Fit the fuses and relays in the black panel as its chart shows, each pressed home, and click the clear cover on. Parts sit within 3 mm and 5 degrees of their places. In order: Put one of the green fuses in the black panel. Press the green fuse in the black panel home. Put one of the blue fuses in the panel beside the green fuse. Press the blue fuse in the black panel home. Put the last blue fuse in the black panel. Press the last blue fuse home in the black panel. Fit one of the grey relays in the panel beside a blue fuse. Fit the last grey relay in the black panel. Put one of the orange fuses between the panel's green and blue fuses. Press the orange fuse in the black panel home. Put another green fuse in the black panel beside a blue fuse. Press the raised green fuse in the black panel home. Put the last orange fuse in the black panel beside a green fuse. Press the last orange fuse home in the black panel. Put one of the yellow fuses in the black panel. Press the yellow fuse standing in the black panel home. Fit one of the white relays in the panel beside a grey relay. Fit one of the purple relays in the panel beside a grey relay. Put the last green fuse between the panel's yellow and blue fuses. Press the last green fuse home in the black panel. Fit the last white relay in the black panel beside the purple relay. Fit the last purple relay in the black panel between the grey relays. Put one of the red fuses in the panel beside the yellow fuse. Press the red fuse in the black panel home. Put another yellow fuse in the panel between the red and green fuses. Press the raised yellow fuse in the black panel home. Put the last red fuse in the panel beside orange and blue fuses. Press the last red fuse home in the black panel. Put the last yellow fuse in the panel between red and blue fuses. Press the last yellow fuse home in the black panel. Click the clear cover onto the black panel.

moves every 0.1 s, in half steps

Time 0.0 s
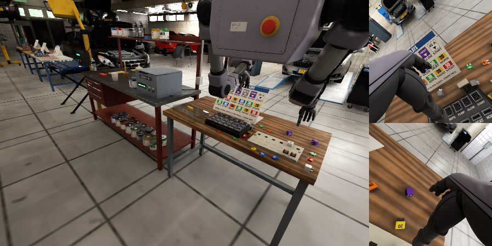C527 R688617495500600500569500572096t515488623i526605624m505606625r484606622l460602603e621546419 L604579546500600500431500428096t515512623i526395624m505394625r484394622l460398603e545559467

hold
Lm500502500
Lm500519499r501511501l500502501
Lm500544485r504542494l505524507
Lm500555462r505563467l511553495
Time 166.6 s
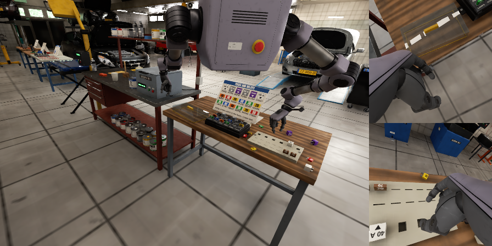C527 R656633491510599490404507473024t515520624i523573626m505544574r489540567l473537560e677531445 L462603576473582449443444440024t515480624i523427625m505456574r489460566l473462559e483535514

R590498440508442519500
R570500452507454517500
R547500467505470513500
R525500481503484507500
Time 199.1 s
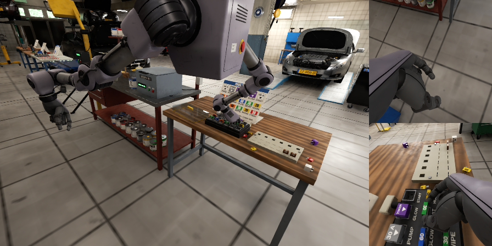C527 R596637531539576552560523423012t514529624i522567625m505545562r488543555l472540551e604545483 L358603428523582447511444418024t515480624i523427625m505456574r489460566l473462559e420535405

R498502498
R500502500
hold
hold
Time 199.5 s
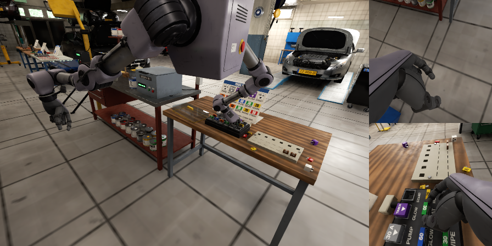C527 R596638531539576552560523423012t514529624i522567625m505545562r488543555l472540551e603546482 L358603428523582447511444418024t515480624i523427625m505456574r489460566l473462559e420535405

R500502498
R501502496
R504502499498500498500
R505502503495500495500
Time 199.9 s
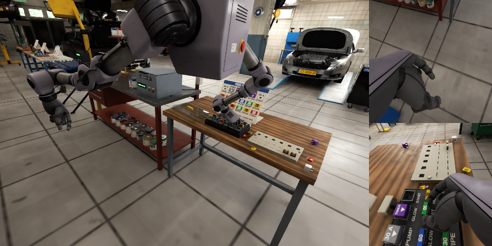C527 R597638531540576552560521423012t514529624i522567625m505545562r488543555l472540551e603546482 L358603428523582447511444418024t515480624i523427625m505456574r489460566l473462559e420535405

R499502504492500491500
R494502499492500491500
R494504503492500489500t503513497i499488497
R495506507490500490500t503511497i499489497
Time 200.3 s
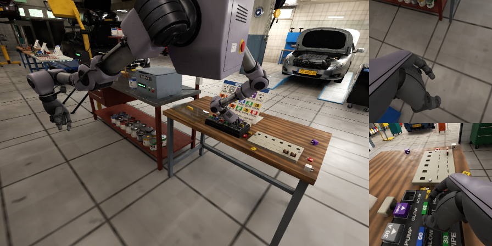C527 R596638531545576547561512422012t515529624i522567625m505545562r488543555l472540551e599551482 L358603428523582447511444418024t515480624i523427625m505456574r489460566l473462559e420535405

R495506505493500493500t502513497i499488497
Rt502515496i499485496
R500502500t502518494i498482494
Rt502520493i498479493
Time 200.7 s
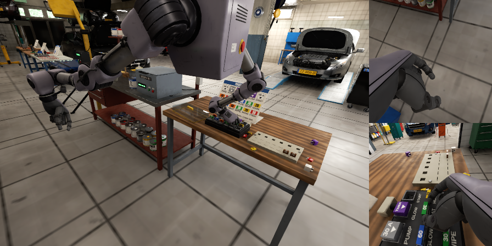C527 R596639532547576545561508422011t514530624i522567625m505545562r488543555l472540551e597553482 L358603428523582447511444418024t515480624i523427625m505456574r489460566l473462559e420535405

Rt503524491i498475491
R500504500t504526491i498474490
R500508500
R500510500t505526490
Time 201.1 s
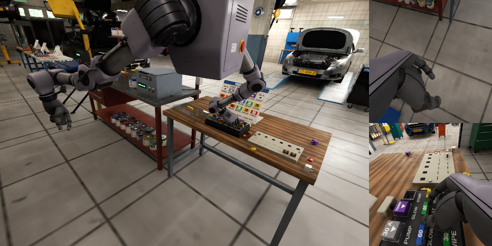C527 R596639532547576545561509421011t514530624i522567625m505545562r488543555l472540551e596553482 L358603428523582447511444418024t515480624i523427625m505456574r489460566l473462559e420535405

R500510500
hold
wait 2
R500504500t502513496i499486496
R500502500t500500501i500499500
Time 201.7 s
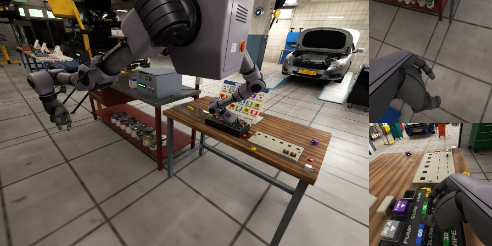C527 R596640532547576545561508421011t514530624i522567625m505545562r488543555l472540551e596554482 L358603428523582447511444418024t515480624i523427625m505456574r489460566l473462559e420535405

R500500500t500499500i500501500
R500494500
R500480500t500500499i500501500
R500470500t500500499
